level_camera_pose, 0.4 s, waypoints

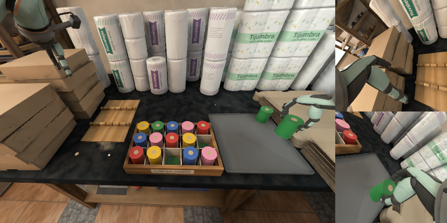R 377 299 279, 0 100 0, -21 0 98, 42, tips 12 12 105, 18 67 105, 4 67 105. L -344 147 402, -1 100 0, 72 0 -70, 81, tips 12 10 103, 18 -89 104, 3 -90 105. Base. Head 14 29. Camera 450, -3 65 76, 100 5 0
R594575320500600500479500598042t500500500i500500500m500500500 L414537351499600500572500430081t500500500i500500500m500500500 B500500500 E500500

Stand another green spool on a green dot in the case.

R571572316500600500464500593026t502527494i500482497m500492498 L414537351500600500572500430081
